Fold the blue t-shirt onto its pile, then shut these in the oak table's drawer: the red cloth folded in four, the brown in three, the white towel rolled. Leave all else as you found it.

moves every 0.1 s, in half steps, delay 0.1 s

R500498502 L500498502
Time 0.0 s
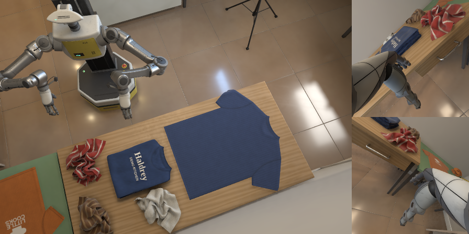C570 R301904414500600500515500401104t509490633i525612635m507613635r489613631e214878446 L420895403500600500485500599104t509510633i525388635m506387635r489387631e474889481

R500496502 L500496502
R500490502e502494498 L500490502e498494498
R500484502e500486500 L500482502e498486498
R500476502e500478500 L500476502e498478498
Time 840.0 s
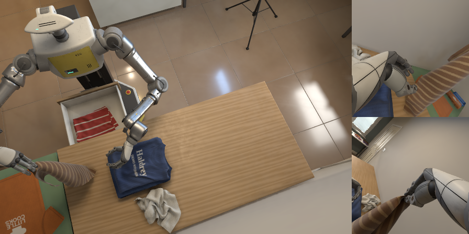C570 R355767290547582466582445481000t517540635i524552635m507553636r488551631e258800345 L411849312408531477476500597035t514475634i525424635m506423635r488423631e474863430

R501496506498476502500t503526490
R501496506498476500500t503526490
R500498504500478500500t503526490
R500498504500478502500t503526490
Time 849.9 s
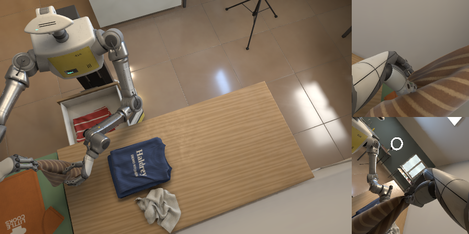C570 R355767293554584510567450555000t517540635i524552635m507553636r488551631e287788334 L368820286407507464464500593029t515472634i525427635m507426636r488426631e436861400

Rt503526490
Rt503526490
Rt503526490
Rt503526490
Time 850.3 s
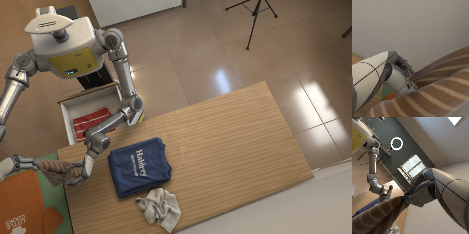C570 R355767293554584510567450555000t517540635i524552635m507553636r488551631e287788334 L368820286407507464464500593029t515472634i525427635m507426636r488426631e436861400

Rt503526490
Rt503526490
Rt503526490 Lt500499500i500499500m500501500r500501500
Rt503526490 L502496502t501495500i500503500m500505500r500505500
Rt503526490 L502496500m500506500
Rt503526490 L504498500t501495500i500504500m500506500r500505500
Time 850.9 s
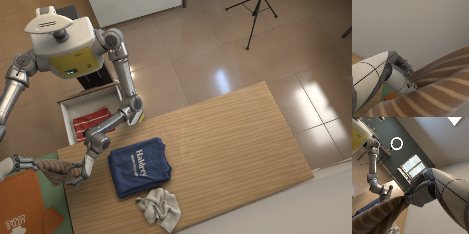C570 R355767293554584510567450555000t517540635i524552635m507553636r488551631e287788334 L368820286407507464464500593025t515470634i525428635m507429636r488429632e436861400

Rt503526490 L504498500t501496500i500504500m500506499r500505500
Rt503526490 Lt501496500i500504500m500506499r500505500
Rt503526490 L502498500t501496500i500504500m500505500r500506500
Rt503526490 L502498500t501496500i500504500m500504500r500506500
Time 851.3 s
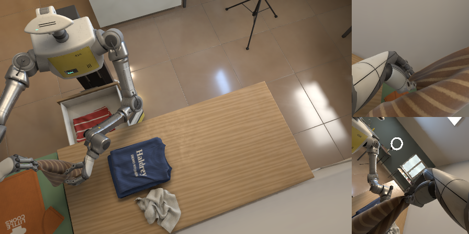C570 R355767293554584510567450555000t517540635i524552635m507553636r488551631e287788334 L369820285407507464464500593013t516465634i525433635m507437635r489435632e436860399

Rt503526490 L502496500t501496500i500504500m500504500r500506500
Rt503526490 Lt501496500i500504500m500505500r500506500
Rt503526490 Lt501496500i500504500m500505500r500505500
Rt503526490 Lt501496500i500504500m500504500
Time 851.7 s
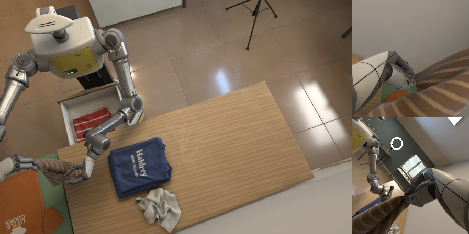C570 R355767293554584510567450555000t517540635i524552635m507553636r488551631e287788334 L369820285407507464464500593004t517460634i525438635m507442635r489442632e436860399

Rt503526490 Lt501496500i500504500m500505500r500504500
Rt503526490 Lt501496500i500505500m500505500r500505500
Rt503526490 Lt501496500i500505500
Rt503526490 Lt501494500i500505500
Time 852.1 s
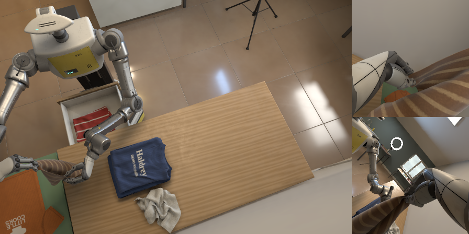C570 R355767293554584510567450555000t517540635i524552635m507553636r488551631e287788334 L369820285407507464464500593000t517458635i525443636m507446637r489448632e436860399

Rt503526490 Lt500498499i500506499
Rt503526490 Lt501492498i499504499m499505498
Rt503526490 Lt502483494i498509496m499507496
Rt503526490 Lt503475491i497512495m499509496
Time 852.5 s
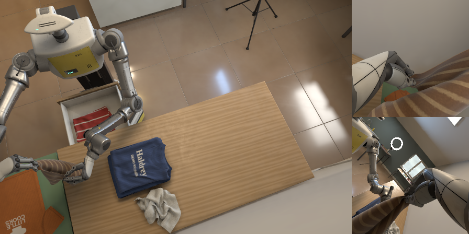C570 R355767293554584510567450555000t517540635i524552635m507553636r488551631e287788334 L369820285407507464464500593000t517459636i525445636m507446637r489449632e436860399

Rt503526490 Lt503473489i497514494m499509495
Rt503526490 Lt503474489
Rt503526490 Lt503475490i495513495
Rt503526490 Lt503476490
Rt503526490 Lt503476491
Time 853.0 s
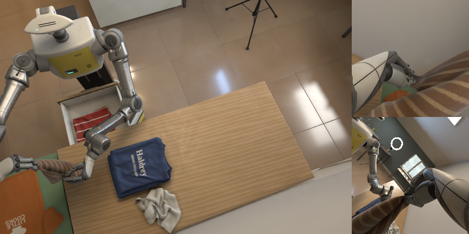C570 R355767293554584510567450555000t517540635i524552635m507553636r488551631e287788334 L369820285407507464464500593000t518455635i526444636m505447636r489449632e436860399

Rt503526490 Lt503477491
Rt503526490 Lt503477491i497515494
Rt503526490 Lt503477490
Rt503526490 Lt503477490
Rt503526490 Lt502477490
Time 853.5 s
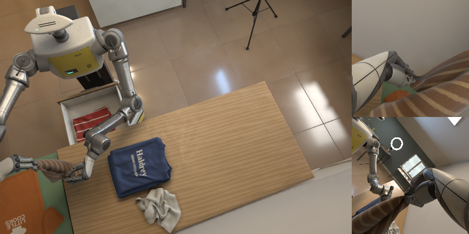C570 R355767293554584510567450555000t517540635i524552635m507553636r488551631e287788334 L369820285407507464464500593000t518454635i525442637m505447636r489449632e436860399

Rt503526490 L502498504t502478491
Rt503526490 Lt502478491
Rt503526490 Lt502478491
Rt503526490 Lt502478490
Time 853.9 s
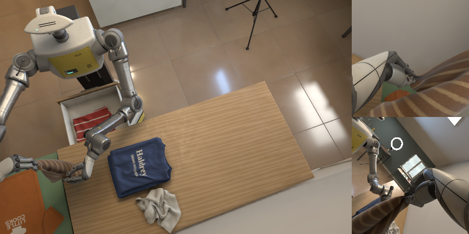C570 R355767293554584510567450555000t517540635i524552635m507553636r488551631e287788334 L369820285407507464464500593000t518454635i525442637m505447636r489449632e436860399

Rt503526490 Lt502478490
Rt503526490 Lt502477491
Rt503526490 Lt502477491 B494500500
Rt503526490 Lt503477491 B485500499
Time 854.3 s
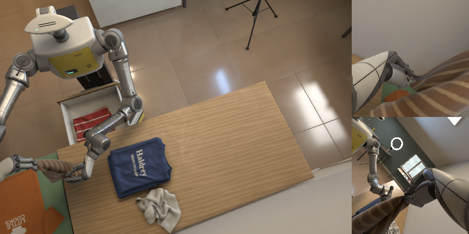C570 R355767293554584510567450555000t517540635i524552635m507553636r488551631e287788334 L369820285407507464464500593000t518454635i525442637m505447636r489449632e436860399

R499494512500500500500t503526490 Lt502478490 B474500499
Rt503526490 Lt502478490 B464501499
Rt503526490 Lt502478490 B455501498
Rt503526490 Lt502477491 B447501497
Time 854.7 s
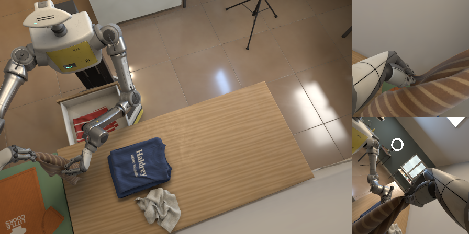C570 R350767305554584510567450554000t517540635i524552635m507553636r488551631e283789345 L364820297407507464464500593000t518454635i525442637m505447636r489449632e433860409

Rt503526490 Lt502477491 B441500498
Rt503526490 Lt502477491 B437500498
Rt503526490 Lt502478490 B435501497
Rt503526490 Lt502478490 B435501497
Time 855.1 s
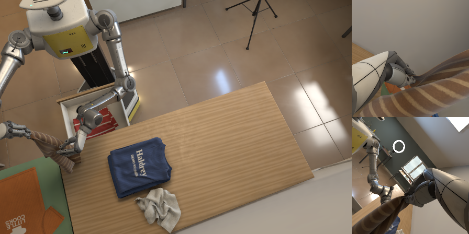C570 R340767330554583510568450554000t517540635i524552635m507553636r488551631e274789369 L354820322407507465465500594000t518454635i525442637m505447636r489449632e424860432

Rt503526490 Lt502478490 B436501497
Rt503526490 Lt502477491 B439501497
Rt503526490 Lt502477491 B444501497
Rt503526490 Lt502477491 B451501498
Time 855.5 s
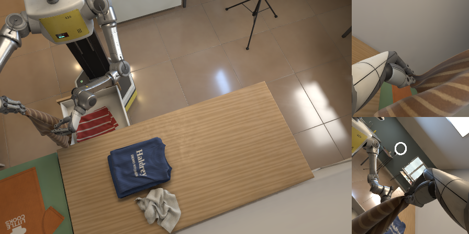C570 R330766357554583509568450553000t517540635i524552635m507553636r488551631e264788396 L344820348406507466466500594000t518454635i525442637m505447636r489449632e414860458

Rt503526490 Lt502478490 B459501499
Rt503526490 Lt502478490 B469500499
Rt503526490 L504500498t502478490 B479500499
Rt503526490 Lt502477491 B490500499
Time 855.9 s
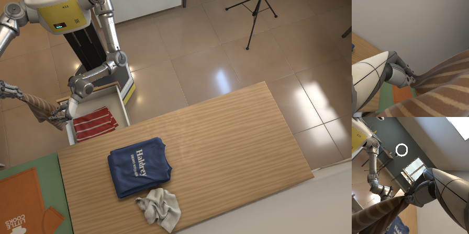C570 R324766373554583509568450553000t517540635i524552635m507553636r488551631e258788416 L338820365406507466466500594000t518454634i525442637m505447636r489449632e408860477

Rt503526490 Lt502477491
Rt503526490 Lt502477491
Rt503526490 Lt502478490
Rt503526490 Lt502478490
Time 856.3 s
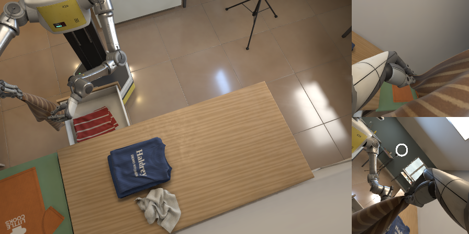C570 R324767373554584509569450553000t517540635i524552635m507553636r488551631e257788417 L338820364406507466466500594000t518454635i525442637m505447636r489449632e408860477

Rt503526490 Lt502478490
Rt503526490 Lt502477491
Rt503526490 Lt502477491
Rt503526490 Lt502477491
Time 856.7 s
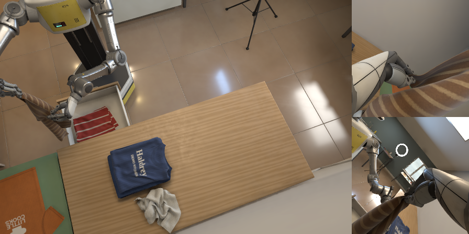C570 R323766374554583509568450553000t517540635i524552635m507553636r488551631e257788417 L337820365406507466466500594000t518454635i525442637m505447636r489449632e407860477

Rt503526490 Lt502478490
Rt503526490 Lt502478490
Rt503526490 Lt502478490
Rt503526490 Lt502477491
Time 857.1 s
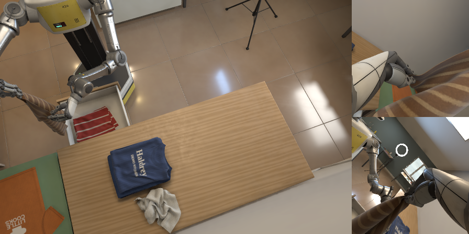C570 R324767373554584509568450553000t517540635i524552635m507553636r488551631e257788417 L337820365406507466466500594000t518454634i525442637m505447636r489449632e408860477

Rt503526490 Lt502477491
Rt503526490 Lt502477491
Rt503526490 Lt502478490
Rt503526490 Lt502478490
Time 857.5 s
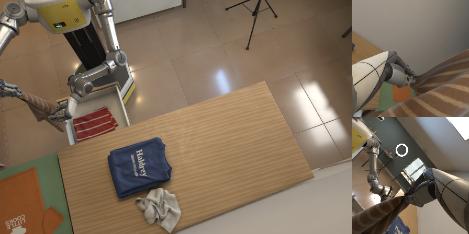C570 R324767373554584509568450553000t517540635i524552635m507553636r488551631e257788417 L337820365406507466466500594000t518454635i525442637m505447636r489449632e408860477

Rt503526490 Lt502478490
Rt503526490 Lt502477491
Rt503526490 Lt502477491
Rt503526490 Lt502477491
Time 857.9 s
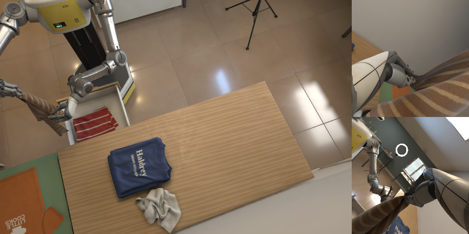C570 R324767373554584509568450553000t517540635i524552635m507553636r488551631e257788417 L337820365406507466466500594000t518454635i525442637m505447636r489449632e408860477

Rt503526490 Lt502478490
Rt503526490 Lt502478490
Rt503526490 Lt502478490
Rt503526490 Lt502477491
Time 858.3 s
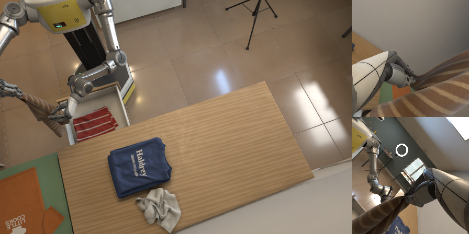C570 R324767373554584509568450553000t517540635i524552635m507553636r488551631e257788417 L337820365406507466466500594000t518454634i525442637m505447636r489449632e408860477

Rt503526490 Lt502477491
Rt503526490 Lt502477491
Rt503526490 Lt502478490
Rt503526490 Lt502478490
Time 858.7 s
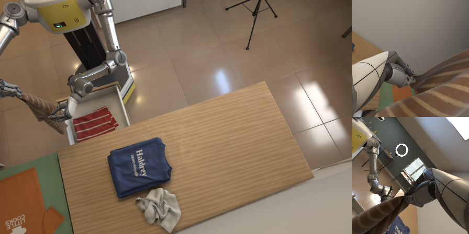C570 R324767373554584509568450553000t517540635i524552635m507553636r488551631e257788417 L337820365406507466466500594000t518454635i525442637m505447636r489449632e408860477

Rt503526490 Lt502478490
Rt503526490 Lt502477491
Rt503526490 Lt502477491
Rt503526490 Lt502477491
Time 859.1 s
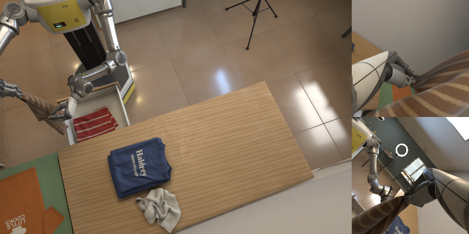C570 R324767373554584509568450553000t517540635i524552635m507553636r488551631e257788417 L337820365406507466466500594000t518454635i525442637m505447636r489449632e408860477

Rt503526490 Lt502478490
Rt503526490 Lt502478490
Rt503526490 Lt502478490
Rt503526490 Lt502477491
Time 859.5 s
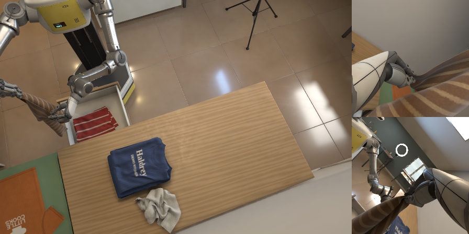C570 R324767373554584509568450553000t517540635i524552635m507553636r488551631e257788417 L337820365406507466466500594000t518454634i525442637m505447636r489449632e408860477

Rt503526490 Lt502477491
Rt503526490 Lt502477491
Rt503526490 Lt502478490
Rt503526490 Lt502478490
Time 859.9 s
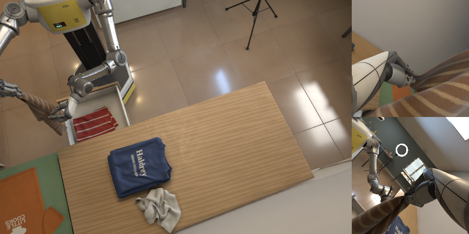C570 R324767373554584509568450553000t517540635i524552635m507553636r488551631e257788417 L337820365406507466466500594000t518454635i525442637m505447636r489449632e408860477

Rt503526490 Lt502478490
Rt503526490 Lt502477491
Rt503526490 Lt502477491
Rt503526490 Lt502477491
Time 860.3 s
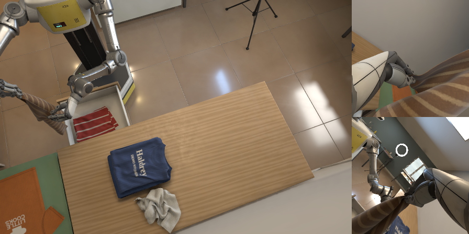C570 R324767373554584509568450553000t517540635i524552635m507553636r488551631e257788417 L337820365406507466466500594000t518454635i525442637m505447636r489449632e408860477

Rt503526490 Lt502478490
Rt503526490 Lt502478490
Rt503526490 Lt502478490
Rt503526490 Lt502477491
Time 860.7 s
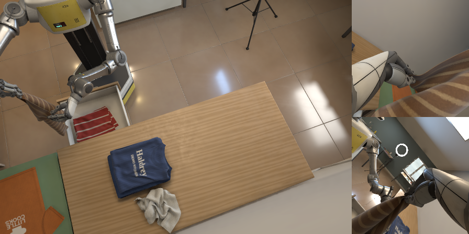C570 R324767373554584509568450553000t517540635i524552635m507553636r488551631e257788417 L337820365406507466466500594000t518454634i525442637m505447636r489449632e408860477

Rt503526490 Lt502477491
Rt503526490 Lt502477491
Rt503526490 Lt502478490
Rt503526490 Lt502478490
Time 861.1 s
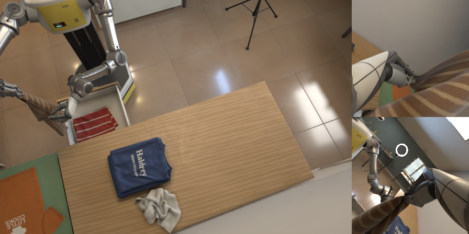C570 R324767373554584509568450553000t517540635i524552635m507553636r488551631e257788417 L337820365406507466466500594000t518454635i525442637m505447636r489449632e408860477

Rt503526490 Lt502478490
Rt503526490 Lt502477491
Rt503526490 Lt502477491
Rt503526490 Lt502477491
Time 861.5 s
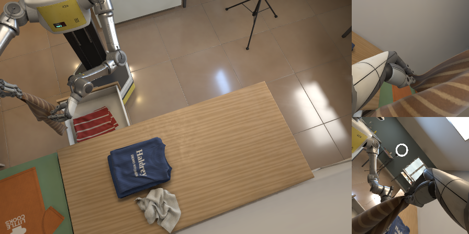C570 R324767373554584509568450553000t517540635i524552635m507553636r488551631e257788417 L337820365406507466466500594000t518454635i525442637m505447636r489449632e408860477

Rt503526490 Lt502478490
Rt503526490 Lt502478490
Rt503526490 Lt502478490
Rt503526490 Lt502477491
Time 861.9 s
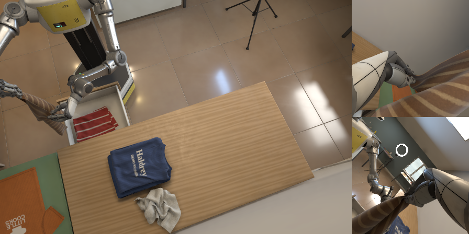C570 R324767373554584509568450553000t517540635i524552635m507553636r488551631e257788417 L337820365406507466466500594000t518454634i525442637m505447636r489449632e408860477

Rt503526490 Lt502477491
Rt503526490 Lt502477491
Rt503526490 Lt502478490
Rt503526490 Lt502478490
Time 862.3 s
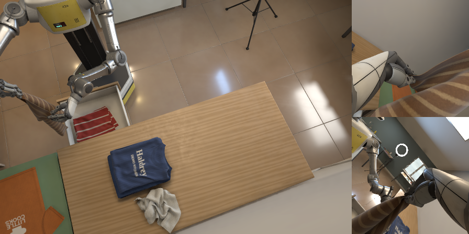C570 R324767373554584509568450553000t517540635i524552635m507553636r488551631e257788417 L337820365406507466466500594000t518454635i525442637m505447636r489449632e408860477

Rt503526490 Lt502478490
Rt503526490 Lt502477491
Rt503526490 L503496504t502477491
R505500505498502502500t503526490 L519492510501498490500t502477491e531484496
R509500505493506505500t503526490 L536486516500494480500t502478490e561470493
R511500505491508505500t503526490 L546482518501494476500t502478490e567464494
R511500505491508505500t503526490 L548482520501494476500t502478490e557466495
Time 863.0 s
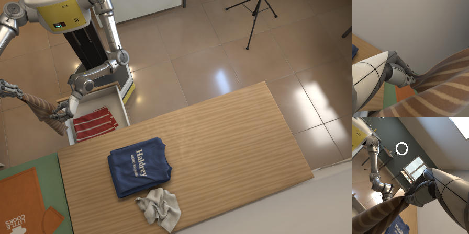C570 R325767373553585505571453552000t517540635i524552635m507554636r488551631e256789417 L342819367408517464464503593000t518454635i525442637m505447636r489449632e417855477

R509502505493508505500t503526490 L544480519501496476500t502478491
R507502505493508505500t503526490 L540478519501496474500t502478491
R508502503491508505500t503526490 L540478519501494474500t502478491
R510502503491506505500t503526490 L540476519501494476500t502478491
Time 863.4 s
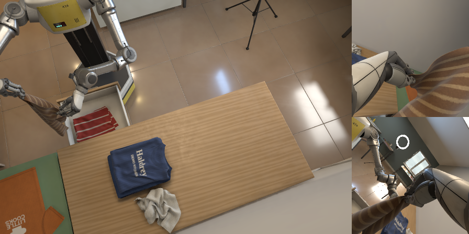C570 R326768373550587498575458550000t517540635i524552635m507554636r488551631e255789417 L351816370414532461461508592000t518454634i525442637m505447636r489449632e426850477

R511502505493506505500t503526490 L538476517503494476500t502478491
R511500505493508505500t503526490 L536474516503494474500t502478491
R512502503491508505500t503526490 L536474518501496474500t502478491
R510502503491508505500t503526490 L534472518501496474500t502478491
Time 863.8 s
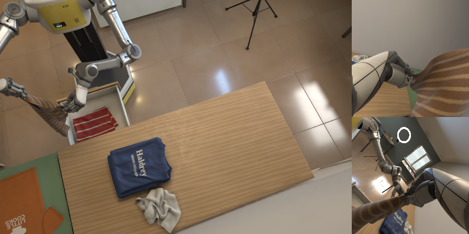C570 R328769373546588491580464548000t517540635i524553635m507554636r488551631e254790417 L360812373423548457458515590000t518454634i525442637m505447636r489449632e434842476

R509502505493508505500t503526490 L534472518501494476500t502478491
R511500505493508505500t503526490 L532470518501494476500t502478491e533448496
R512500503491508505500t503526490 L532470518503494474500t502478491e529444493
R509500505491506505500t503526490 L532470518503494474500t502478491e523450495
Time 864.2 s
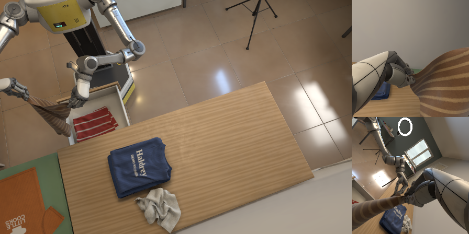C570 R330770372541590482584471545000t517540635i524553635m507554636r488551631e253790418 L369806376437563454458523588000t518454634i525442637m505447636r489449632e443829475

R509502505493506505500t503526490 L528468517501494476500t502478491e519450494
R510502503494508503500t503526490 L526468517501494476500t502478491
R510502503491508505500t503526490 L526468517503494474500t502478491
R510502503491508505500t503526490 L526468517503494474500t502478491
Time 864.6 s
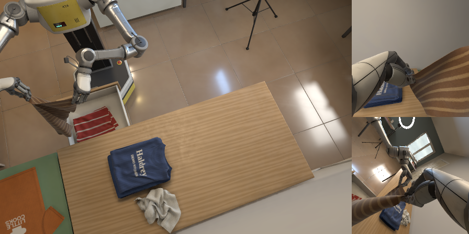C570 R332771372537590476587475542000t517540635i524553635m507554636r488551631e252790418 L375801379450572452459529586000t518453634i525442637m505447636r489449632e447821474

R512502503493508505500t503526490 L524466517501494476500t502478491
R511502505493508505500t503526490 L524466517501494476500t502478491
R511500505493506505500t503526490 L522466517503494474500t502478491
R510502503491506505500t503526490 L522464517503494474500t502478491
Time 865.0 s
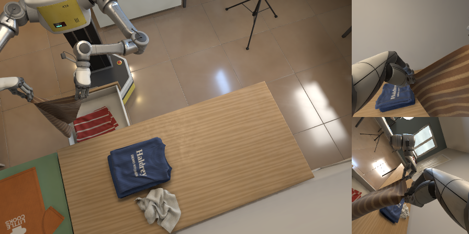C570 R334772372531590469591481538000t517540635i524553635m507554636r488551631e252790418 L381794382467581451461536585000t518453634i525442637m505447636r489449632e449810473

R510502503491508505500t503526490 L520462515501494476500t502478491
R510502503493508505500t503526490 L518464514501494476500t502478491
R510502503493508505500t503526490 L516464516503494474500t502478491
R510502503491508505500t503526490m499491495 L516462516503494474500t502478491
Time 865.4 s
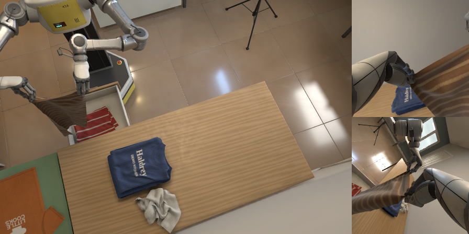C570 R336773371525589462594488533000t517540635i524553635m507554637r488551631e252790418 L386786385488586451465542583000t518453634i526442637m505447636r489449632e449797472

R510502503491508505500t503526490 L514460514501494474500t502478491e498450498
R510502503493508505500t503526490 L512462514501494474500t502478491e492448497
R510502503493508505500t503526490 L510460513501494476500t502478491
R510502503491506505500t503526490 L510462513501494478500t502478490
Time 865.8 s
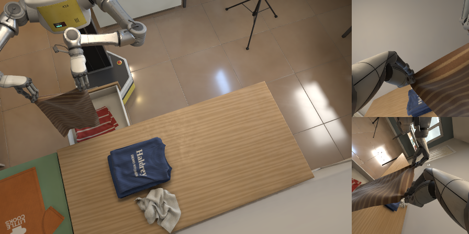C570 R338774371520588456596492528000t517540635i525553635m507555637r488551631e252790418 L390779387505588452469547583000t518453635i526441637m505447636r489449632e449788472

R504500502494504503500t503526490 L507474511502496484500t502478490
Rt503526490 Lt502478491
Rt503526490 Lt502478491
Rt503525490 L504500502t502478491
